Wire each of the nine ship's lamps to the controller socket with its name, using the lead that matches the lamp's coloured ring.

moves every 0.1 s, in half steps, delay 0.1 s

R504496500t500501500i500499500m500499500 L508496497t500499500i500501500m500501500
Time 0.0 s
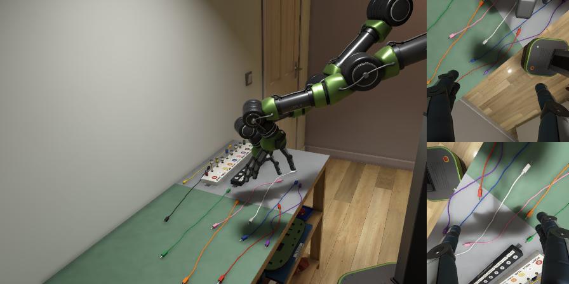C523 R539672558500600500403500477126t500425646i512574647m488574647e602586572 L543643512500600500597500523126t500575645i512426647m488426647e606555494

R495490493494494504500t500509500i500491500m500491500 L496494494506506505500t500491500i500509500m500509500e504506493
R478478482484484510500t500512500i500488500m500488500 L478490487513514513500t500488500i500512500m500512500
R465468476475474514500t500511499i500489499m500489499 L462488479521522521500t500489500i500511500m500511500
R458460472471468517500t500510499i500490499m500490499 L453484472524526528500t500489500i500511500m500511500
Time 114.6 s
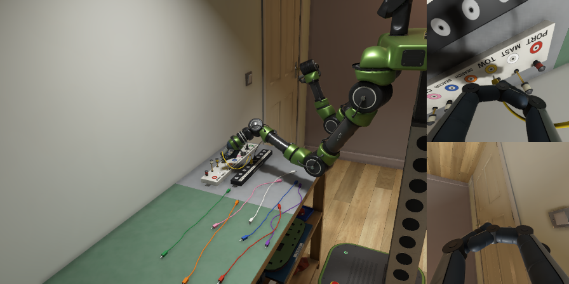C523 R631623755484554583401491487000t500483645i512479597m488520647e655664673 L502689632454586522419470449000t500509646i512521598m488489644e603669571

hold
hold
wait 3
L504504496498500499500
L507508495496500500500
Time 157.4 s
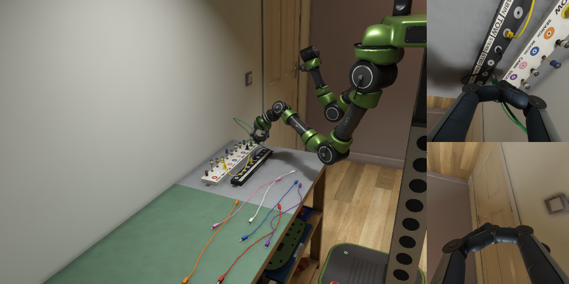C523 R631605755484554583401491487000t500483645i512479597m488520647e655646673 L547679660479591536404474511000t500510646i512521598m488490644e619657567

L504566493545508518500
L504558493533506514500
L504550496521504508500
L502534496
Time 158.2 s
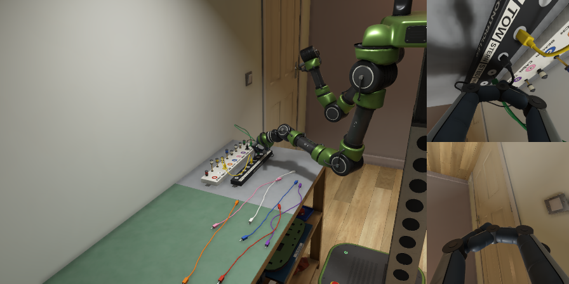C523 R631605755484554583401491487000t500483645i512479597m488520647e655646673 L547692659474579555407464507000t500510646i512521597m488490644e625661555

hold
hold
hold
hold
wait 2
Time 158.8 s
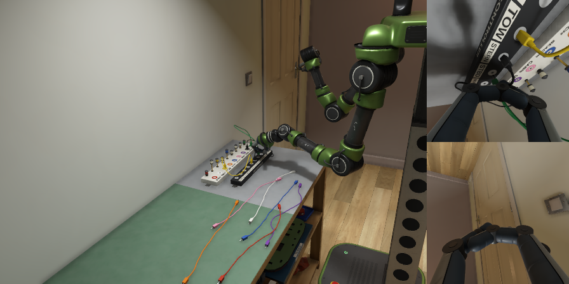C523 R631605755484554583401491487000t500483645i512479597m488520647e655646673 L547692659474579555407464507000t500510646i512521597m488490644e626661555

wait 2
L499502497494500499500
L498504499487500500500
L499506502
L499506506
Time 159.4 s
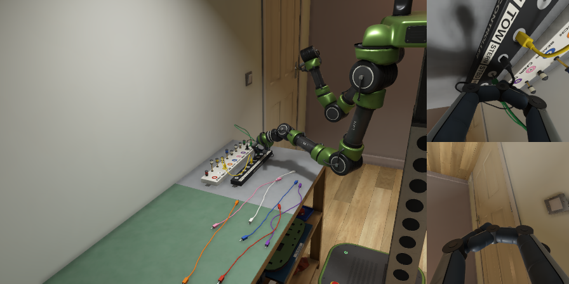C523 R631605755484554583401491487000t500483645i512479597m488520647e655646673 L547692659474582551407464509000t500510646i512521597m488490644e625661556

L501506507
L499506506
L501506503
L501508498
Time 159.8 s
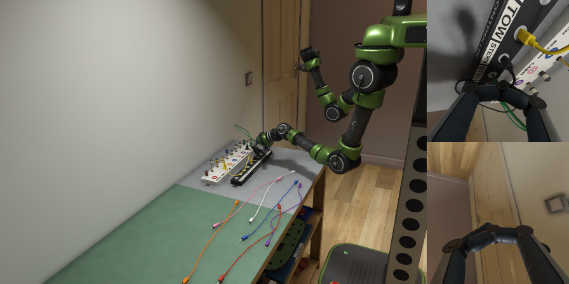C523 R631605755484554583401491487000t500483645i512479597m488520647e655646673 L547694661474582551407464509000t500510646i512521597m488490644e624661558

L502512496
L502516496
hold
hold
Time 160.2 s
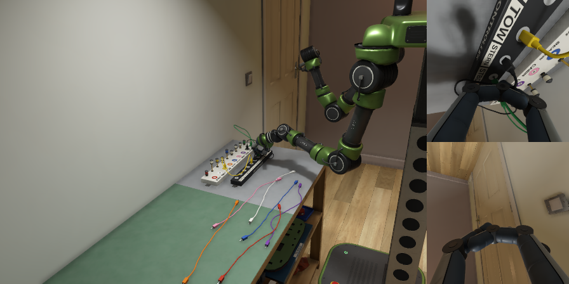C523 R631605755484554583401491487000t500483645i512479597m488520647e655646673 L547695660474582551407464509000t500510646i512521597m488490644e624661557

L499506497
hold
hold
hold
hold
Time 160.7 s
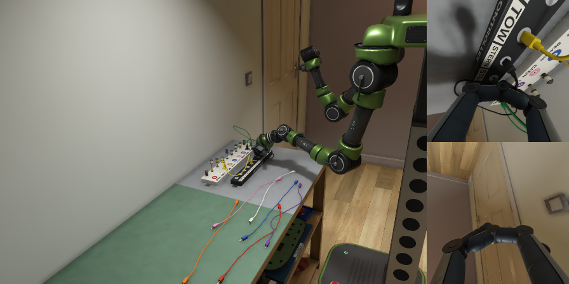C523 R631605755484554583401491487000t500483645i512479597m488520647e655646673 L547695660474582551407464509000t500510646i512521597m488490644e624661557

hold
Lt500506499m500495499
Lt500512498m500492498
Lt500510497m500492498
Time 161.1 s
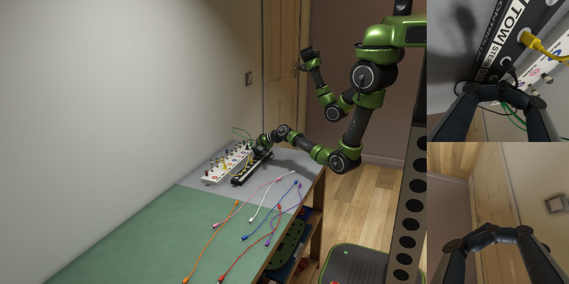C523 R631605755484554583401491487000t500483645i512479597m488520647e655646673 L547696660474582551407465509000t500512645i512521597m488489643e624661557

Lt500510499m500490499
Lt500502501m500493502
Lt500498502m500498503
Lt500495502m500502503
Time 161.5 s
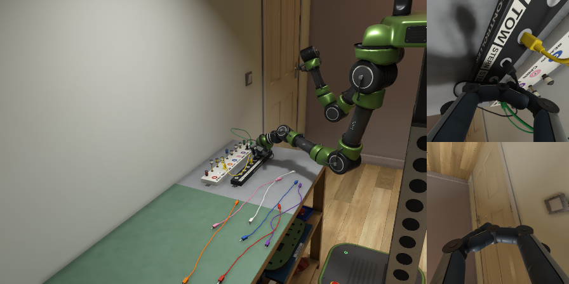C523 R631605755484554583401491487000t500483645i512479597m488520647e655646673 L547696660474582550407465509005t500522644i512521597m488478643e624661557

Lm500502503
L501498498
hold
hold
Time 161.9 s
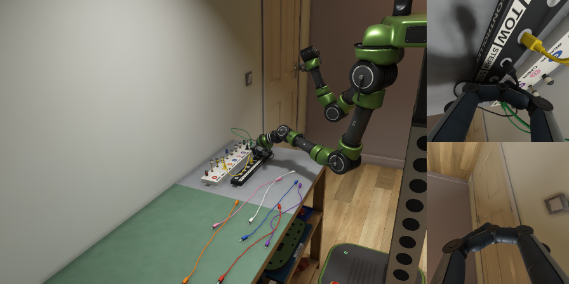C523 R631605755484554583401491487000t500483645i512479597m488520647e655646673 L547696660474582550407465509000t500517646i512521597m488480646e624661557

hold
L501490498495500493500
L500482500487498485500
L499478502483498480500
L501480503483498480500
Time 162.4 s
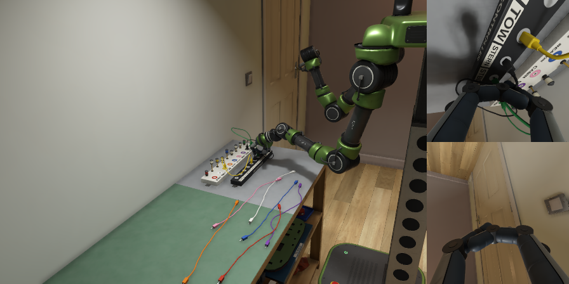C523 R631605755484554583401491487000t500483645i512479597m488520647e655646673 L547694661479586546405471510000t500517646i512521597m488480646e622660560

L502484501487500485500
L501488498
hold
hold
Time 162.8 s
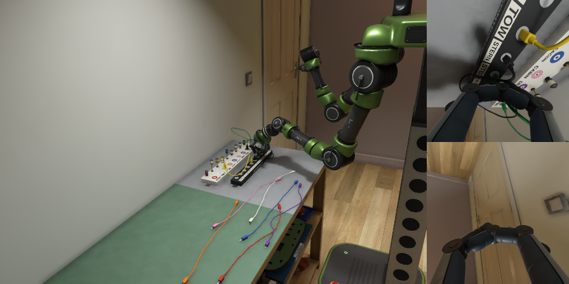C523 R631605755484554583401491487000t500483645i512479597m488520647e655646673 L547693661484590541403478512000t500517646i512521597m488480646e620659564

hold
hold
Lt500489498m500509500
L501498498m500513498
Lm500514497
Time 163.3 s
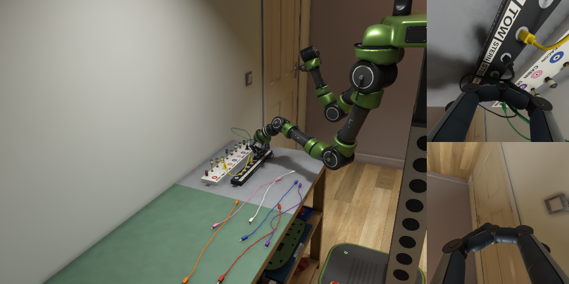C523 R631605755484554583401491487000t500483645i512479597m488520647e655646673 L547692661484590541403478512000t500512645i512521597m488484647e620658564

Lt500495499m500511497
Lt500494499m500510496
Lt500492499m500515494
Lt500491498m500516492
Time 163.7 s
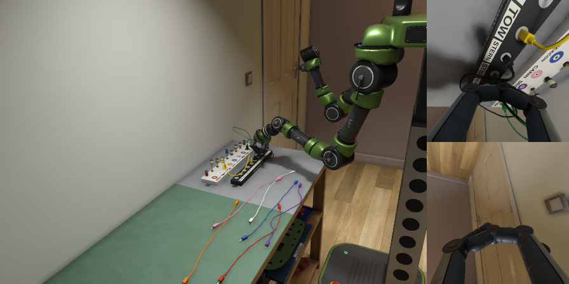C523 R631605755484554583401491487000t500483645i512479597m488520647e655646673 L547692661484590541403478512000t500507645i512521597m488491645e620658564

Lt500490497m500517491
Lt500490495m500518491
Lt500490494
hold
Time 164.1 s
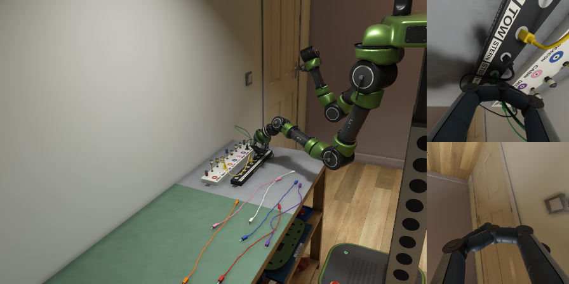C523 R631605755484554583401491487000t500483645i512479597m488520647e655646673 L547692661484590541403478512000t500506645i512521597m488491646e620658564

hold
hold
L499500497
L499506497
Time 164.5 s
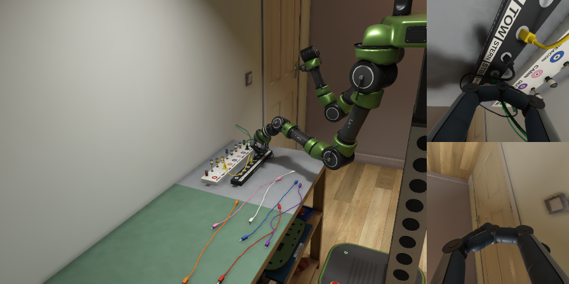C523 R631605755484554583401491487000t500483645i512479597m488520647e655646673 L547692661485590541403478512000t500506644i512521597m488491646e620658564

L501514498
L502520496
L502528496t500501500m500508496
L500532496m500512494
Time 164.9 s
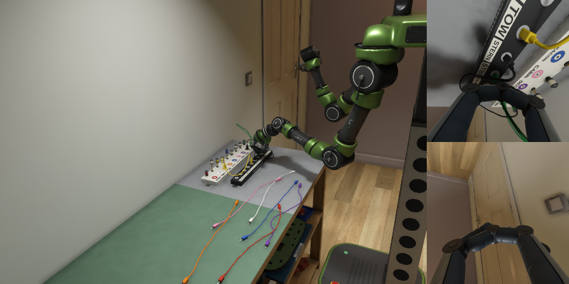C523 R632605755484553583401490487000t500483645i512479597m488520647e655646673 L547693661484589542403477512000t500506644i512521597m488492645e620658564

L500534496m500516491
L502530496t500496500m500517491
Lt500493499m500517491
Lt500490499
